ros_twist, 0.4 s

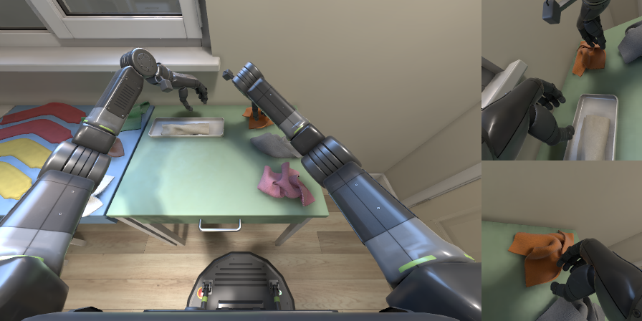R 674 -77 837, 0 -1 -100, 76 -65 0, 29, tips 15 25 125, 21 69 126, 4 69 126, -13 70 121, -27 72 109. L 681 169 883, 9 -11 -99, -63 76 -14, 45, tips 15 -17 124, 21 -77 125, 4 -77 125, -13 -78 122, -27 -80 109. Base. Head 0 48. Camera 131 1 1290, 57 0 -82, 0 -100 0

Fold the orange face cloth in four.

right_twist: {linear: {x: 0.048, y: 0.023, z: -0.086}, angular: {x: 0.05, y: 0.06, z: -0.19}}
right_gripper: {position: 0.045}
right_thumb: {thumb_x: 0.000, thumb_y: -0.014, thumb_z: 0.000}
right_index: {index_x: 0.000, index_y: 0.016, index_z: -0.001}
right_middle: {middle_x: 0.000, middle_y: 0.017, middle_z: 0.000}
right_ring: {ring_x: 0.000, ring_y: 0.015, ring_z: 0.000}
right_little: {little_x: 0.000, little_y: 0.017, little_z: 0.000}
left_twist: {linear: {x: 0.000, y: 0.001, z: 0.000}, angular: {x: 0.00, y: 0.00, z: 0.00}}
left_gripper: {position: 0.045}
left_thumb: {thumb_x: 0.000, thumb_y: 0.000, thumb_z: 0.000}
left_index: {index_x: 0.000, index_y: 0.000, index_z: 0.000}
left_middle: {middle_x: 0.000, middle_y: 0.000, middle_z: 0.000}
left_ring: {ring_x: 0.000, ring_y: 0.000, ring_z: 0.000}
left_little: {little_x: 0.000, little_y: 0.000, little_z: 0.000}
cmd_vel: {linear: {x: 0.000, y: 0.000}, angular: {z: 0.000}}
head: {pan: 0.00, tilt: 0.00}
